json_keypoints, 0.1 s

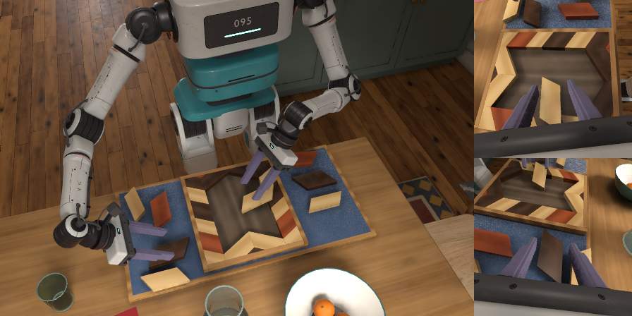R 471 -340 74, 0 74 -67, 100 0 0, 65. L 386 -63 85, 12 -55 -83, -99 -15 -4, 58. Base. Camera 1094 -352 1105, -62 22 -76, 34 94 -1
{"right": {"points": [471.4, -428.8, 154.0, 428.9, -339.6, 73.8, 513.7, -339.5, 73.8]}, "left": {"points": [372.2, 2.8, 184.3, 347.7, -68.7, 83.2, 425.1, -56.7, 86.3]}, "base": [0.0, 0.0, 0.000]}

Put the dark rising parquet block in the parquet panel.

{"right": {"points": [471.5, -428.9, 154.0, 429.0, -339.7, 73.8, 513.8, -339.5, 73.8]}, "left": {"points": [384.2, 3.7, 183.5, 354.0, -59.3, 78.3, 432.2, -53.8, 81.8]}}
